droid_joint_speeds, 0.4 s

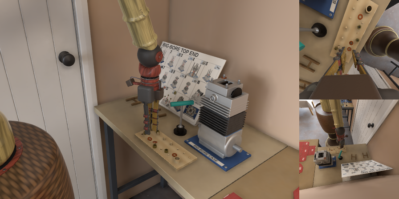R joints 3 27 36 92 -1 26 77, 565 -32 65, -1 -1 -100, -98 -18 1, 22. Torso joints 266. Base. Camera -58 -507 562, 71 54 -44, 61 -79 0

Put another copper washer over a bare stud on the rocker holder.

[0.01, 0.03, 0.03, -0.01, 0.04, -0.08, 0.11, 0.83, 0.000, 0.000, 0.000, 0.000]
